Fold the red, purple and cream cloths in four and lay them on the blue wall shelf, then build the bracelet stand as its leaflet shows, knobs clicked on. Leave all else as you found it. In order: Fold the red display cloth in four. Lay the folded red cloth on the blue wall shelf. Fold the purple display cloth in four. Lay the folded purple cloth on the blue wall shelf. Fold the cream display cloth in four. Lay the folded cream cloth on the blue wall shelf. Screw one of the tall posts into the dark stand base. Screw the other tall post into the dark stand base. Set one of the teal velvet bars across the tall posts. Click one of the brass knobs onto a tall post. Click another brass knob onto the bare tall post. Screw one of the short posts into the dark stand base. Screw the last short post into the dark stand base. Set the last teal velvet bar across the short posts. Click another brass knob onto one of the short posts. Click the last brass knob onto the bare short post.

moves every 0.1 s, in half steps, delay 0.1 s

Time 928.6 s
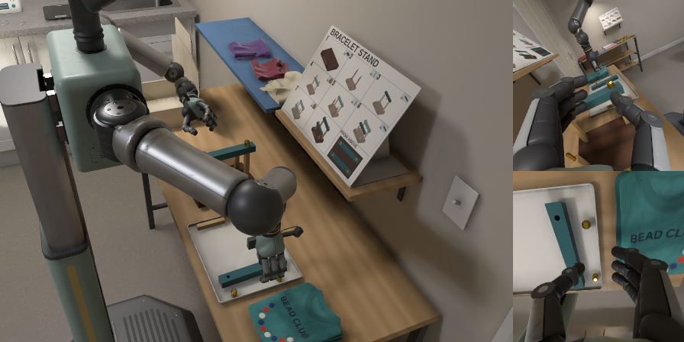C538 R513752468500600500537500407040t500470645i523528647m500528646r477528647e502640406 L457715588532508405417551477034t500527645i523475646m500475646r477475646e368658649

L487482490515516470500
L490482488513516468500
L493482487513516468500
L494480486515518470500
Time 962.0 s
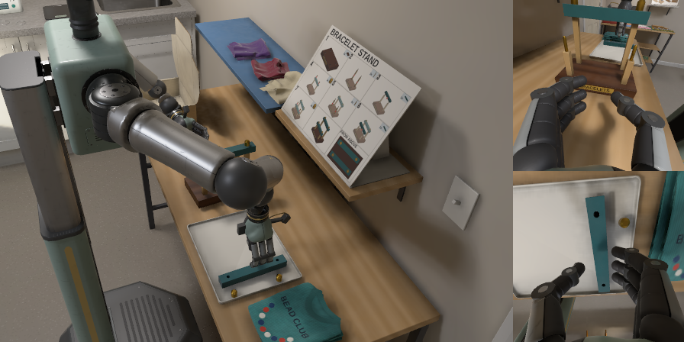C538 R506757484500600500539500408040t500470645i523528647m500528646r477528647e496642425 L451754616556526422419500442036t500528644i523474647m500474646r477474646e359671662

R498528496501498499500
R499528499
R499528499
R500526500
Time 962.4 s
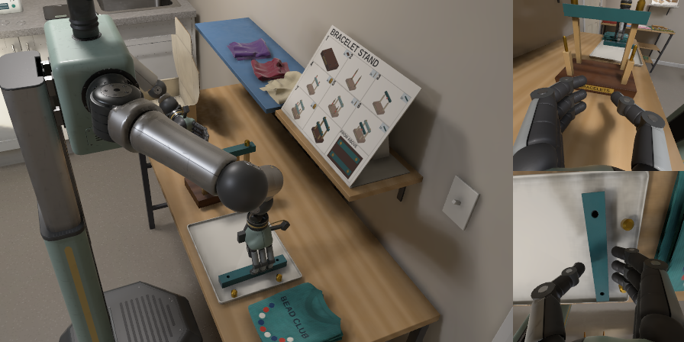C538 R506763484500600500541500409040t500470645i523528647m500528646r477528647e496644426 L451754616556526422419500442036t500528644i523474647m500474646r477474646e359671662

R500522500
R499518499
R499512499
R499506499
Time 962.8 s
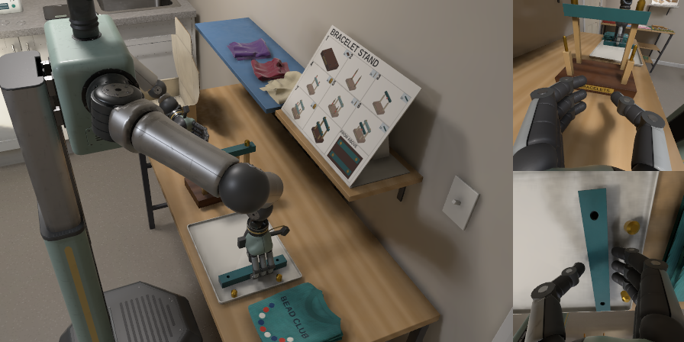C538 R507769484500600500541500409040t500470645i523528647m500528646r477528647e497647428 L451754616556526422419500442036t500528644i523474647m500474646r477474646e359671662

hold
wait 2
R499500499
R497500497
hold
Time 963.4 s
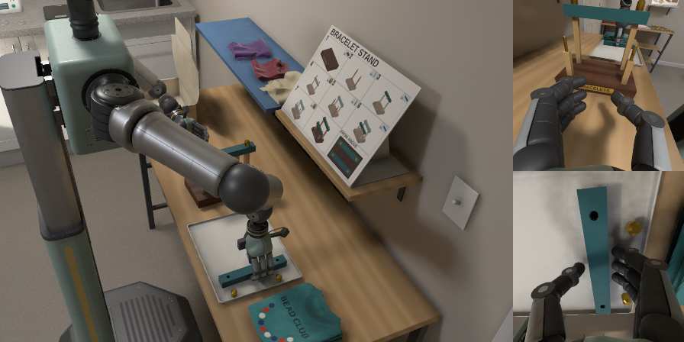C538 R507770483500600500541500409040t500470645i523528647m500528646r477528647e497647428 L451754616556526422419500442036t500528644i523474647m500474646r477474646e359671662

R498500496
hold
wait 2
Rt500503500i500497500m500497500r500496500
Rt500505500i500495500m500495500r500495500
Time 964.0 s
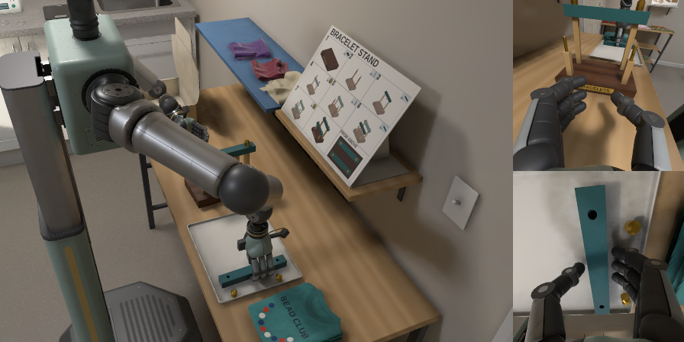C538 R506770483500600500541500409040t500470645i523528647m500528646r477528647e497648428 L451754616556526422419500442036t500528644i523474647m500474646r477474646e359671662

Rt500505500i500495500r500495500
Rt500505500i500495500m500495500r500495500
Rt500505500i500495500m500495500r500495500
Rt500505500i500495500m500495500r500495500
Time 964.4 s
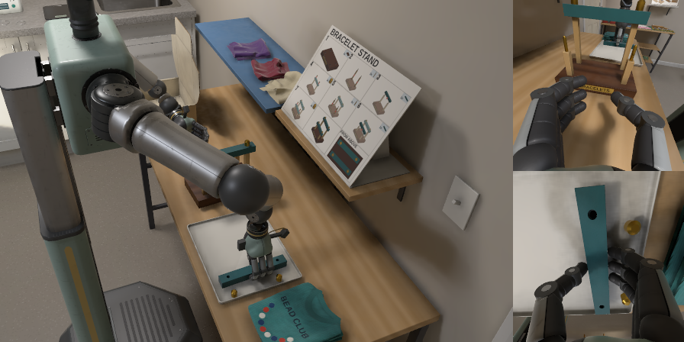C538 R506770483500600500541500409029t500475645i523522647m500522646r477522647e497648428 L451754616556526422419500442036t500528644i523474647m500474646r477474646e359671662

Rt500499500i500495500m500495500r500500499
Rt500511496i500495498m500495498r500495498
Rt500523490i500490496m500490496r500489496
Rt500532484i500486494m500486494r500484494
Rt500530485i500485494m500485494
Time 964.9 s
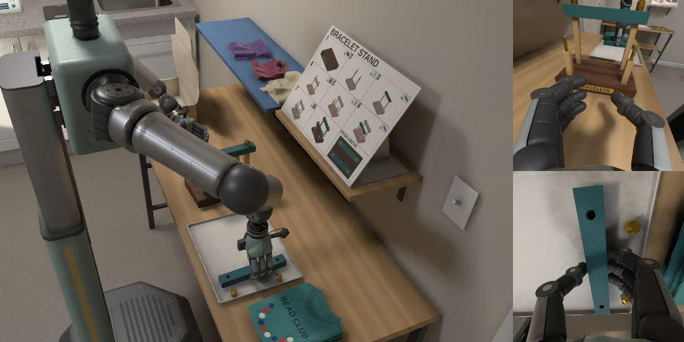C538 R506770483500600500541500409025t500477644i523519646m500520646r477520646e497648428 L451754616556526422419500442036t500528644i523474647m500474646r477474646e359671662

Rt500529486i500484494m500484494r500483494
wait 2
R499496499
R499494499
R499488499
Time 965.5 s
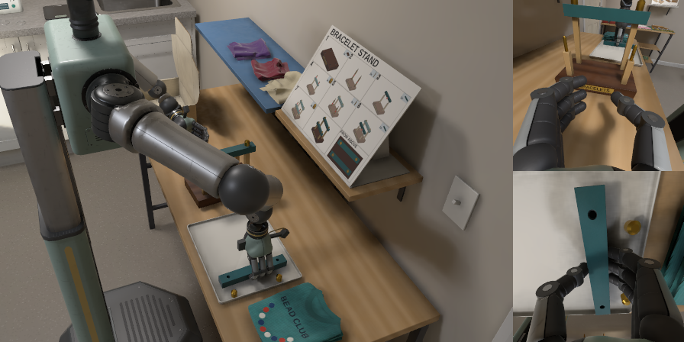C538 R506770483500600500541500409024t500478644i523520646m500520646r477520646e497647428 L451754616556526422419500442036t500528644i523474647m500474646r477474646e359671662

R497484500
R497478500
R500474500
R500474500
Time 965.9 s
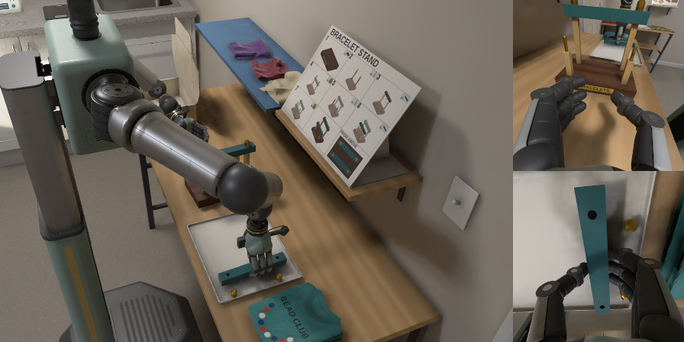C538 R506767483500600500541500409024t500478644i523520646m500520646r477520646e496646427 L451754616556526422419500442036t500528644i523474647m500474646r477474646e359671662

R499474499
R499476499
R499482499
R497488500
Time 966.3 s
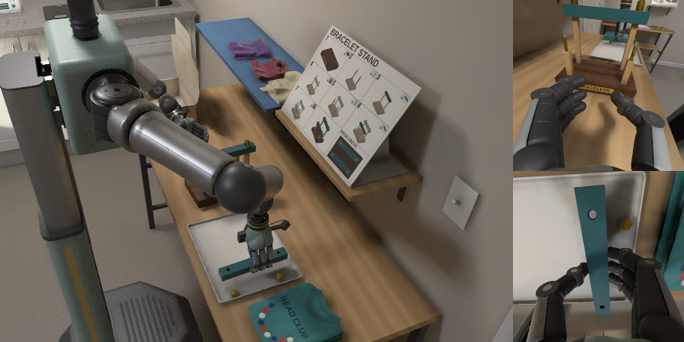C538 R507761483500600500541500409024t500478644i523520646m500520646r477520646e495644425 L451754616556526421419500442036t500528644i523474647m500474646r477474646e359671662

R499492499
hold
hold
hold
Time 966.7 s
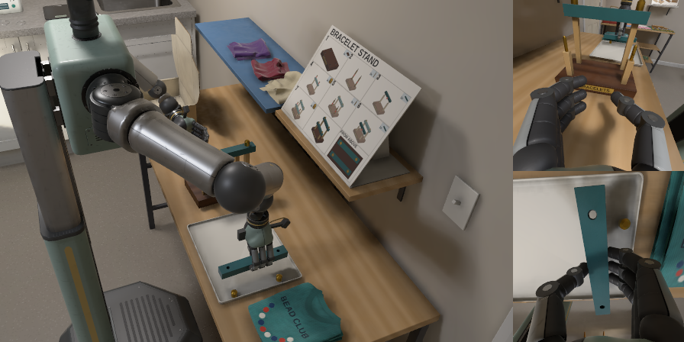C538 R506760483500600500541500409024t500478644i523520646m500520646r477520646e495643424 L451754616556526422419500442036t500528644i523474647m500474646r477474646e359671662

R496494504e507492510
R493488510
R491480519
R485474527500498500500
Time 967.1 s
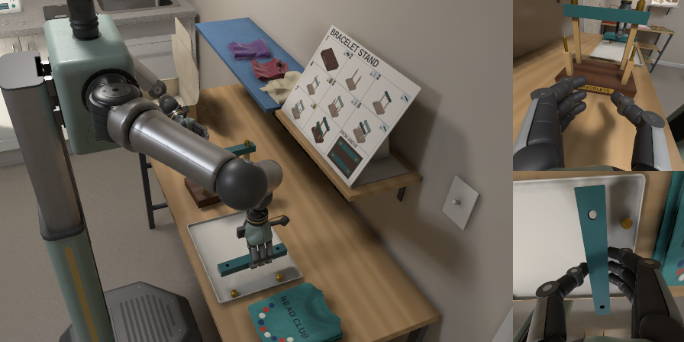C538 R506758485500600500541500409024t500478644i523520646m500520646r477520646e496642425 L451754616556526422419500442036t500528644i523474647m500474646r477474646e359671662

R481464540
R477456547
R476452552t500528487
R478454553
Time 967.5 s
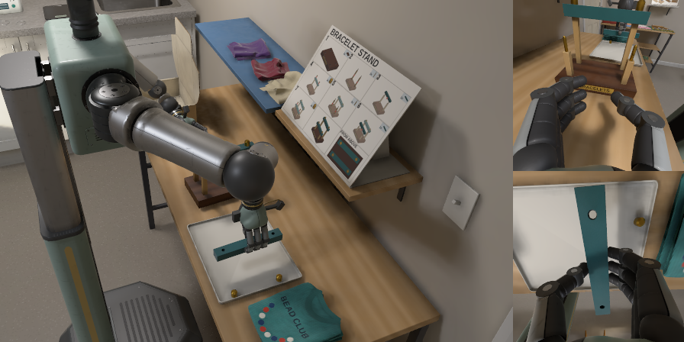C538 R502750494500600501541500409024t500478644i523520646m500520646r477520646e499640430 L451754616556526422419500442036t500528644i523474647m500474646r477474646e359671662

R475454553497498500500
R476454554
R478452553
R476450552e521470553 Le503504500
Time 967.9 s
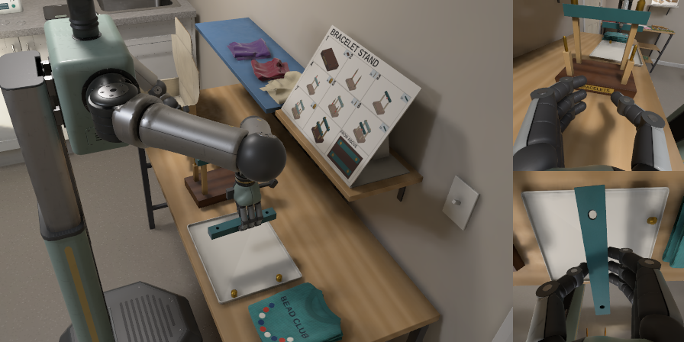C538 R497741506500600500542500409024t500478644i523520646m500520646r477520646e505637440 L451754616556526421419500442036t500528644i523474647m500474646r477474646e359671662

R475448553e520468557
R476448552500498500500e517456563
R478446553e513444568
R479446554e509448566
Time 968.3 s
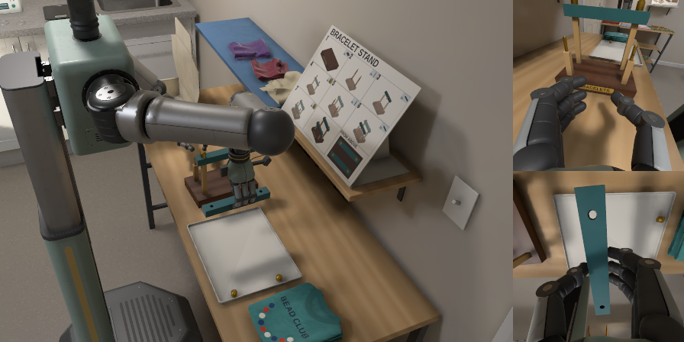C538 R492729518500600500543500410024t500478644i523520646m500520646r477520646e509629452 L451753616556526422419500442036t500528644i523474647m500474646r477474646e358671662

R476452554e506456561
R476454554e499446568
R476456554501498499500e496450568
R476462554e496468562
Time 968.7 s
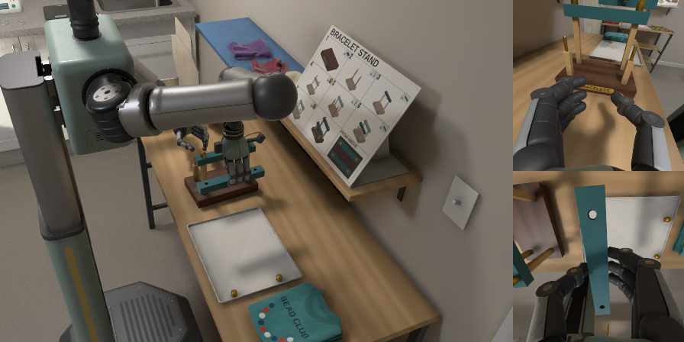C538 R487719531500600500543500410024t500478644i523520646m500520646r477520646e510617467 L451754616556526421419500442036t500528644i523474647m500474646r477474646e359671662

R476470557e496480562
R478478559e491472568
R478486559500500500500e484466575
R476490560e484478573
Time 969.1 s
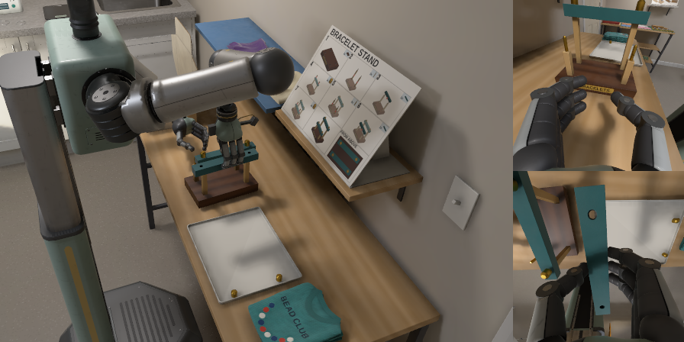C538 R482713544500600500544500410024t500478644i523520646m500520646r477520646e509610481 L451754616556526421419500442036t500528644i523474647m500474646r477474646e359671662

R476494563500498500500e488494568
R478496564e488500565
R478496564
R478496567
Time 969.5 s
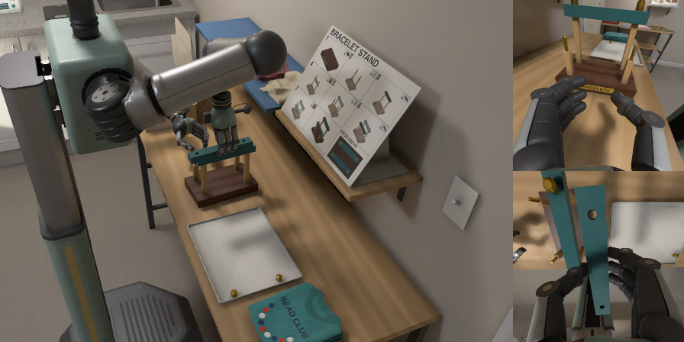C538 R477712558500600499545500411024t500478644i523520646m500520646r477520646e506607497 L451754616556526422419500442036t500528644i523474647m500474646r477474646e359671662

R478496570501498499500
R478496570
R479496560
R486498544
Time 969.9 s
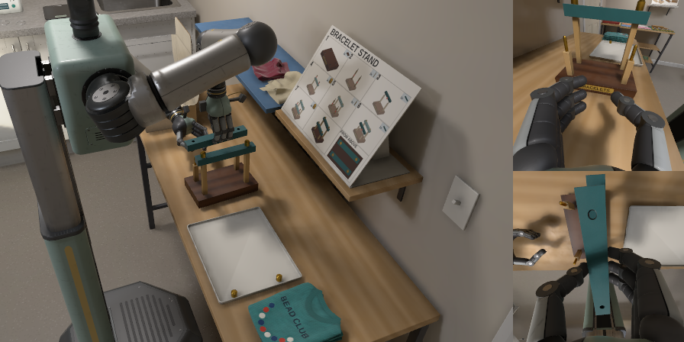C538 R472712574500600499546499411024t500478644i523520646m500520646r477520646e501608511 L451754616556526421419500442036t500528644i523474647m500474646r477474646e359671662

R491498527t500527488i500483494m500483494
R495498514
R497498506
R497498500
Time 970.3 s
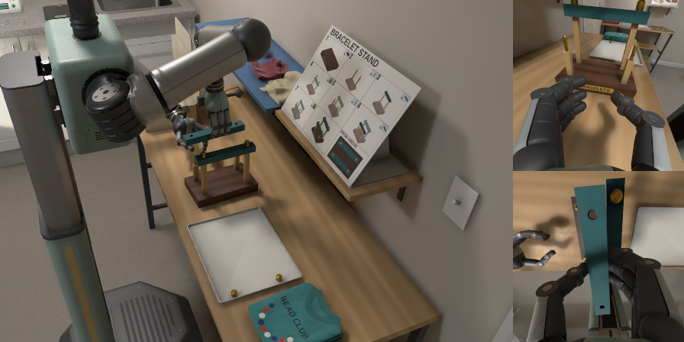C538 R470712580500600500546500411024t500478644i523519646m500520646r477520646e498609518 L451754616556526421419500442036t500528644i523474647m500474646r477474646e359671662

hold
hold
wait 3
R500498494
hold
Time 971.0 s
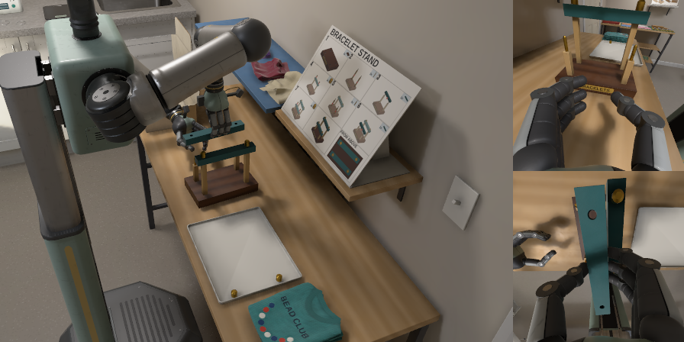C538 R470712580500600500546500411024t500478644i523519646m500520646r477520646e497609518 L451754616556526421419500442036t500528644i523474647m500474646r477474646e359671662

hold
hold
R499498501
R499498507
R496500516
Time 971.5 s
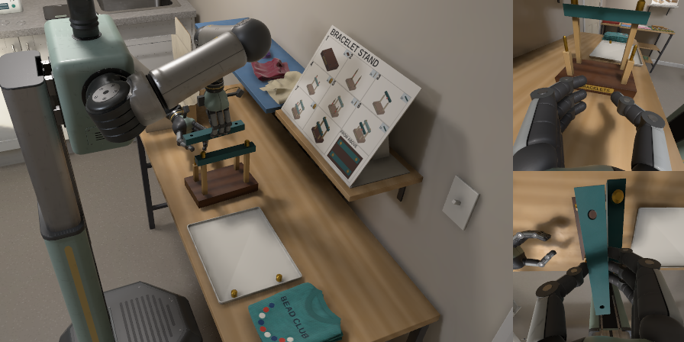C538 R470712581500600500546500411024t500478644i523519646m500520646r477520646e497609518 L451754616556526421419500442036t500528644i523474647m500474646r477474646e359671662

R495502523
R495504531500502500500
R495508537
R495512531501502501500
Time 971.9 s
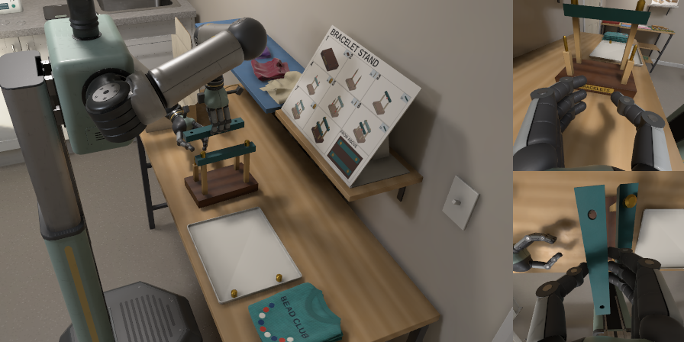C538 R470713587500600500545500411024t500478644i523519646m500520646r477520646e495610523 L451754616556526421419500442036t500528644i523474647m500474646r477474646e359671662

R496514524
R499514513
R500516506501502499500
R501520501
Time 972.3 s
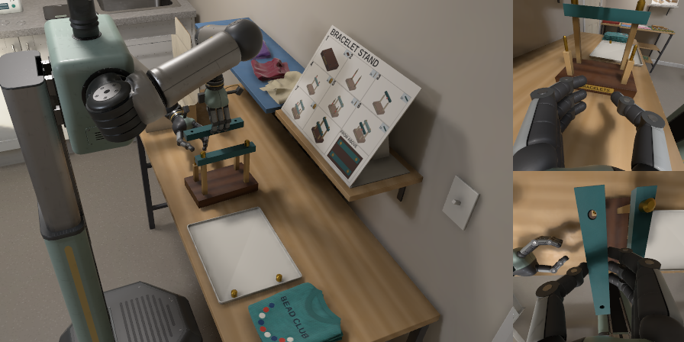C538 R469716592499600500544500410024t500478644i523519646m500520646r477520646e493613528 L451754616556526421419500442036t500528644i523474647m500474646r477474646e359671662

R500526500
R501532499
R501536499
R500538500
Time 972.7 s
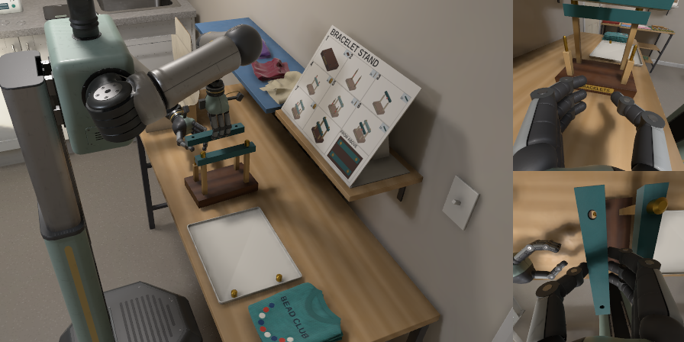C538 R470723592500600500543500410024t500478644i523519646m500520646r477520646e493617529 L451754616556526421419500442036t500528644i523474647m500474646r477474646e359671662

R499540499
R500536497
R500530497
R500518497
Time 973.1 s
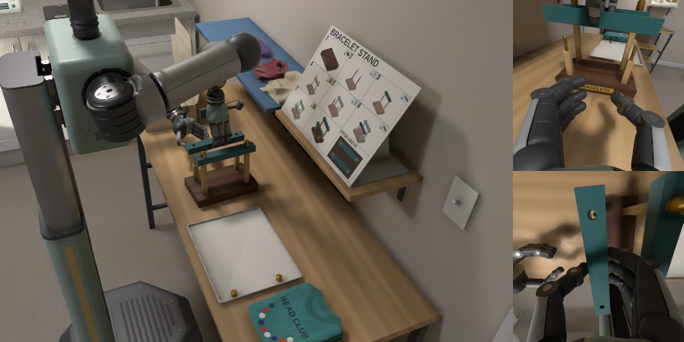C538 R470731593500600500543500410024t500478644i523519646m500520646r477520646e492623531 L451754616556526421419500442036t500528644i523474647m500474646r477474646e359671662

R497510497
hold
R500500497
R500498497
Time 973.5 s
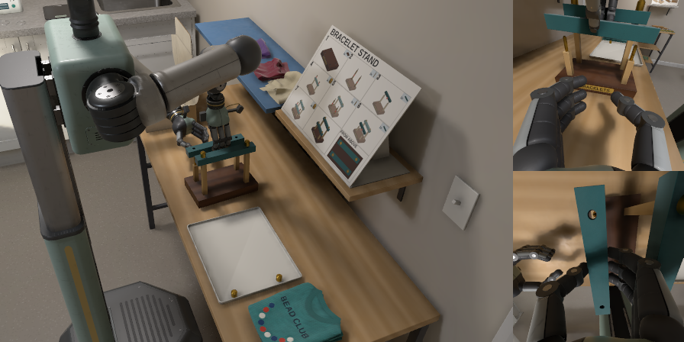C538 R470734593500600500543500410024t500478644i523519646m500520646r477520646e492625532 L451754616556526421419500442036t500528644i523474647m500474646r477474646e359671662

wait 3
R500500497
R500500497497500500500
R498502496
R500504494497500500500
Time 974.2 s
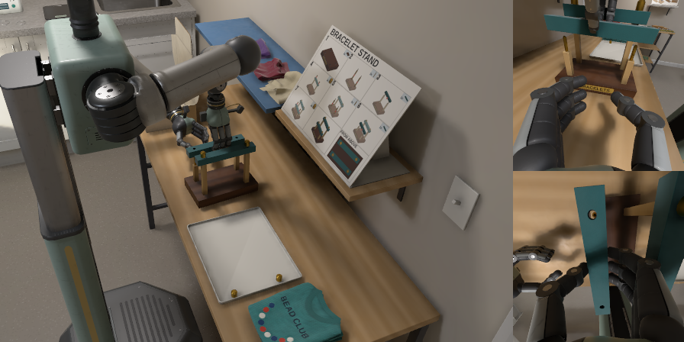C538 R470734593500600499544499410024t500478644i523519646m500520646r477520646e492625532 L451754616556526421419500442036t500528644i523474647m500474646r477474646e359671662

R501504496497500500500
R501504496497500500500
R500504497497500500500
hold
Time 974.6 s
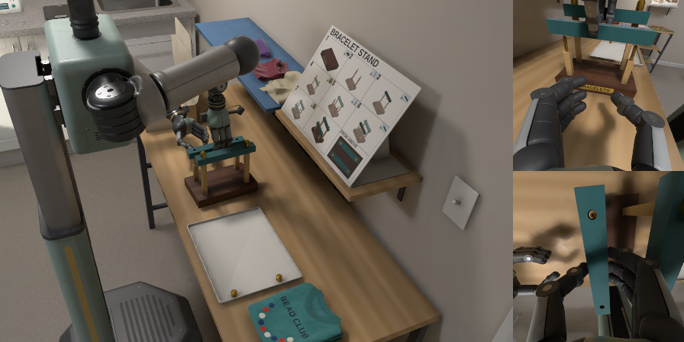C538 R470736592500600497543497410024t500478644i523519646m500520646r477520646e491626533 L451754616556526421419500442036t500528644i523474647m500474646r477474646e359671662

Rt500527489i500483493m500483493
R498498496
hold
hold
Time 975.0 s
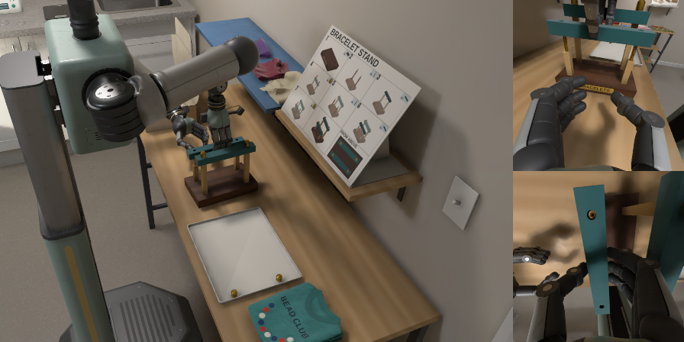C538 R470736592500600496544497410024t500478644i523519646m500519646r477519646e491626534 L451754616556526421419500442036t500528644i523474647m500474646r477474646e359671662

hold
hold
R500500497
hold
R500502497
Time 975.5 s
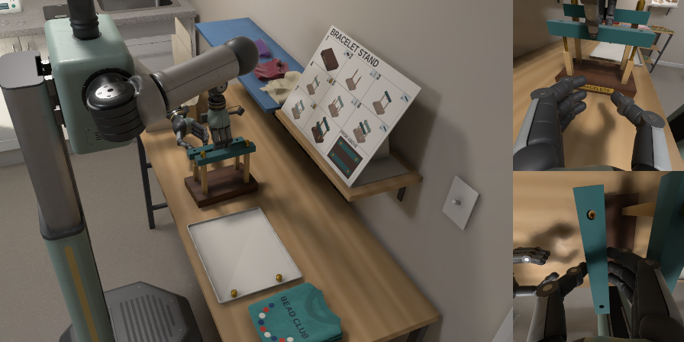C538 R470736592500600496544497410024t500477644i523519646m500519646r477519646e491626534 L451754616556526421419500442036t500528644i523474647m500474646r477474646e359671662

R497502497
R497504497
R500504497
R500504497
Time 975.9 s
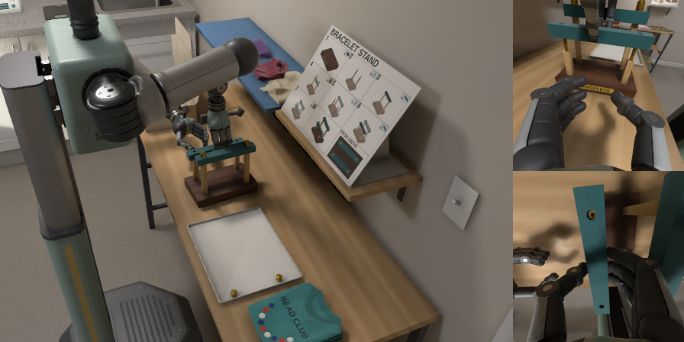C538 R470737592500600496544497410024t500477644i523519646m500519646r477519646e491627534 L451754616556526421419500442036t500528644i523474647m500474646r477474646e359671662

R498504496
R498504496
R500502497
R500500497
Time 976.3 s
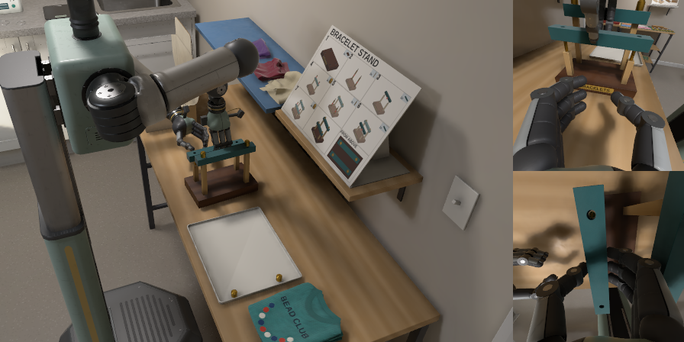C538 R470739592500600496543497410024t500477644i523519646m500519646r477519646e491628534 L451754616556526421419500442036t500528644i523474647m500474646r477474646e359671662

R498500496
R498500496
hold
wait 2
R500500497
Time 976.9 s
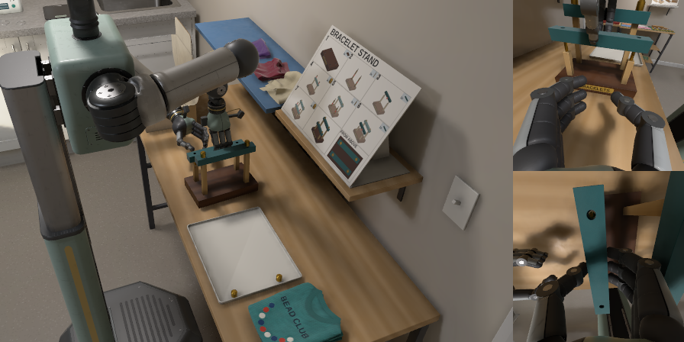C538 R470739592500600496543497410024t500477644i523519646m500519646r477519646e491628534 L451754616556526421419500442036t500528644i523474647m500474646r477474646e359671662

R500502497
R499504499
R497508497
R498510496
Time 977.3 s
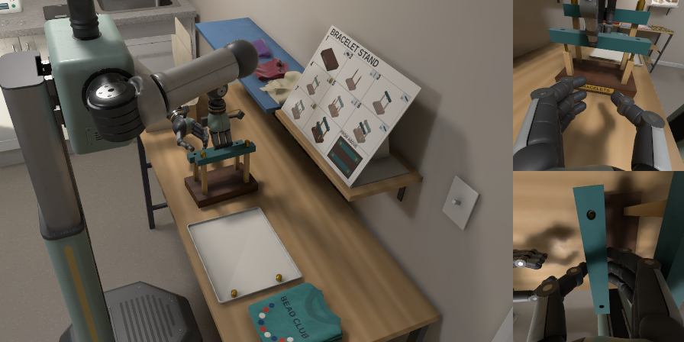C538 R470740592500600496544497410024t500477644i523519646m500519646r477519646e491629534 L451754616556526421419500442036t500528644i523474647m500474646r477474646e359671662

R500508497
R499508499
R499508499
R500508497
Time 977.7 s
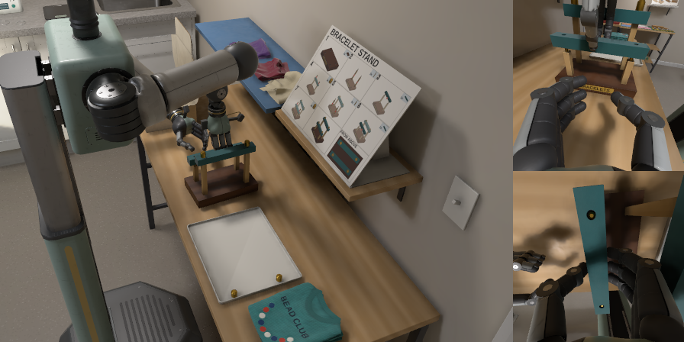C538 R470743592500600496543497410024t500477644i523519646m500519646r477519646e490630535 L451754616556526421419500442036t500528644i523474647m500474646r477474646e359671662

R500510497
R498510496
R497508497
R497504497
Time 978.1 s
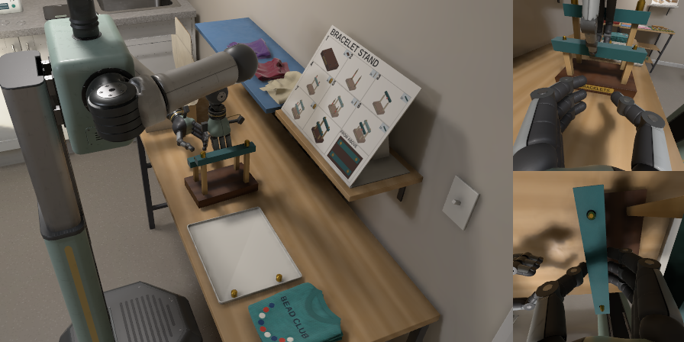C538 R470745592500600496543497410024t500477644i523519646m500519646r477519646e490632535 L451754616556526421419500442036t500528644i523474647m500474646r477474646e359671662

R500502497
hold
R500502497
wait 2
Rt500515495i500492497m500492497r500491497
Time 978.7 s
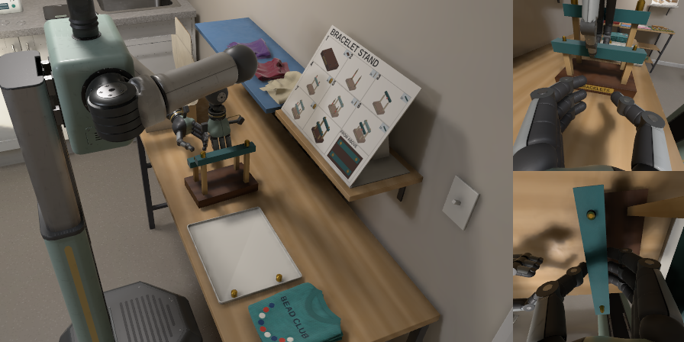C538 R470745592500600496543497410024t500477644i523519646m500519646r477519646e490632535 L450754616556526421419500442036t500528644i523474647m500474646r477474646e359671662

Rt500501500i500499500m500499500r500499500
Rt500499500i500501500m500501500r500501500
hold
Rt500499500i500501500m500501500r500501500
R498502496
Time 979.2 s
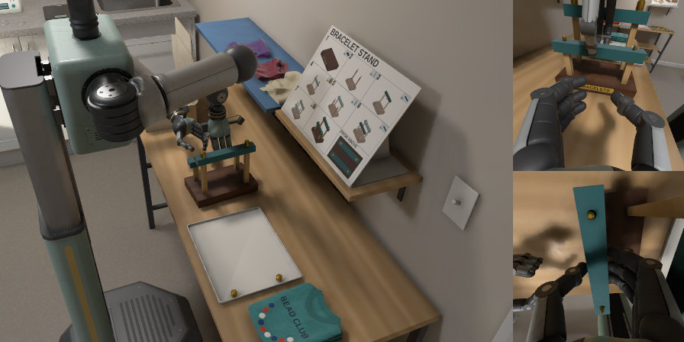C538 R470745592500600496543497410028t500475645i523521646m500521646r477521646e490632535 L451754616556526421419500442036t500528644i523474647m500474646r477474646e359671662

Rt500497500i500503500m500503500r500503500
Rt500496500i500504500m500503500r500503500
Ri500503500
Rt500499500i500503500m500502500r500502500
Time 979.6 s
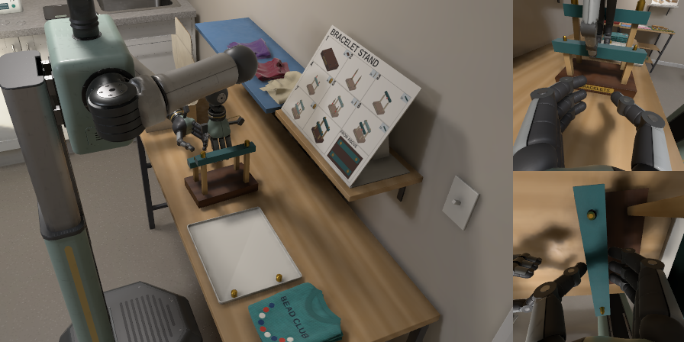C538 R470746592500600496543497410033t500473645i523524646m500524646r477524646e490633535 L451754616556526421419500442036t500528644i523474647m500474646r477474646e359671662

Rm500502500r500502500
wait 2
R499494499m500501500
R499488499
R499480499
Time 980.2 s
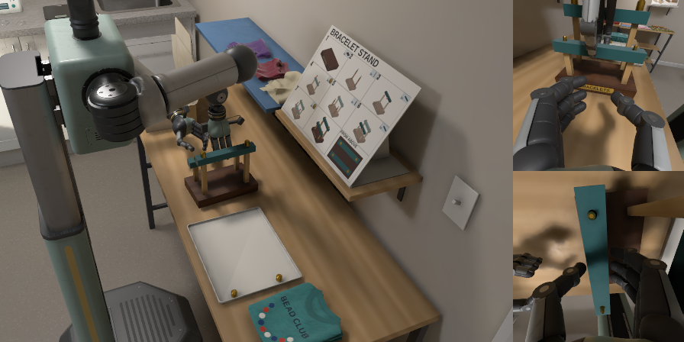C538 R470745592500600496543497410036t500472645i523526646m500526646r477526646e490632535 L451754616556526421419500442036t500528644i523474647m500474646r477474646e359671662

R499470499
R497460497e496472502
R497452497e494462500
R497448497e497466497
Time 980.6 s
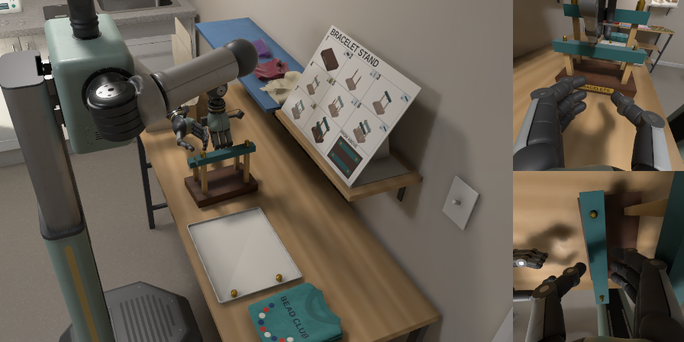C538 R470738592500600496543497410036t500472645i523526646m500526646r477526646e490628534 L451753616556526421419500442036t500528644i523474647m500474646r477474646e359671662

R496448496
R496448496
R494450495
R494448495
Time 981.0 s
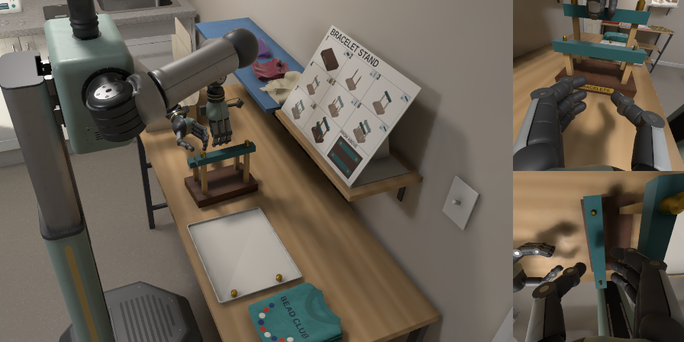C538 R470727592500600496544497410036t500472645i523526646m500526646r477526646e491621533 L451754616556526421419500442036t500528644i523474647m500474646r477474646e359671662

R493450493499500499500
R493456493
R494466495
R496478496
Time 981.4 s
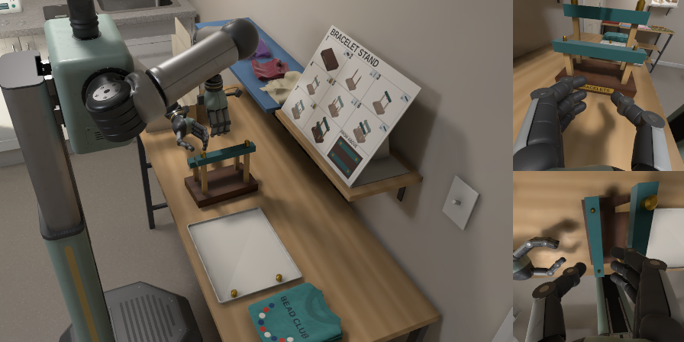C538 R469717592500600496544496410036t500472645i523526646m500526646r477526646e490614531 L450754616556526421419500442036t500528644i523474647m500474646r477474646e359671662

R498486496
hold
hold
hold
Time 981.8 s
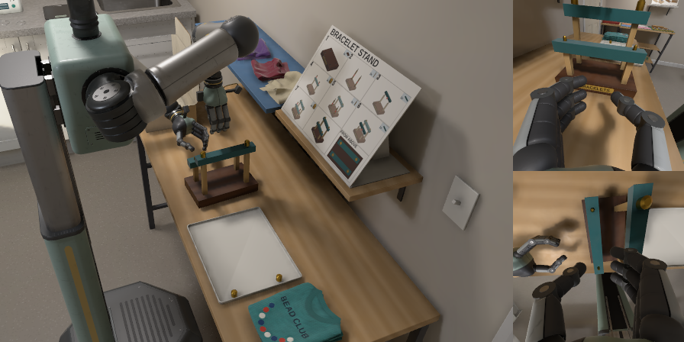C538 R468715591500600496544496410036t500472645i523526646m500526646r477526646e490612530 L451754616556526421419500442036t500528644i523474647m500474646r477474646e359671662

R497498497t500504500i500516501m500497500r500516501
Ri500518502r500518502
Rt500503500i500518501r500518501
Ri500518499r500518499
Ri500519498r500519498
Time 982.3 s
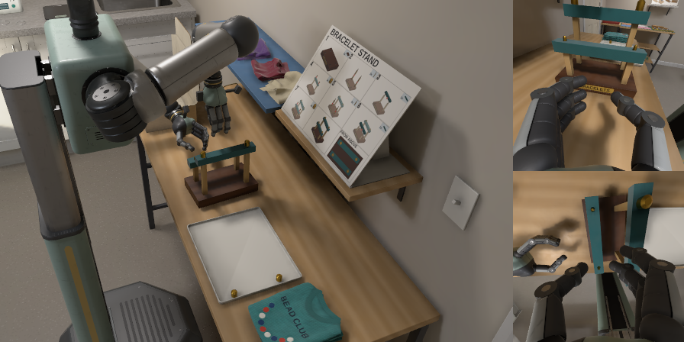C538 R468715591500600496544496410031t500475645i523542648m500524646r477542648e490612530 L451754616556526421419500442036t500528644i523474647m500474646r477474646e359671662

Ri500518497r500519497
Ri500518496r500518496
Ri500518495r500518495
Ri500516495r500516495
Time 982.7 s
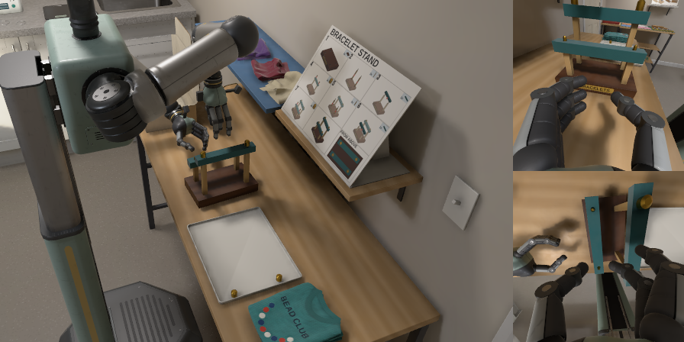C538 R468715591500600496544496410030t500475645i523564645m500523646r477564645e490612530 L451754616556526421419500442036t500528644i523474647m500474646r477474646e359671662

Ri500513495r500513495
Ri500509496r500510496
Ri500507497r500508497
R498498496i500505499r500506498
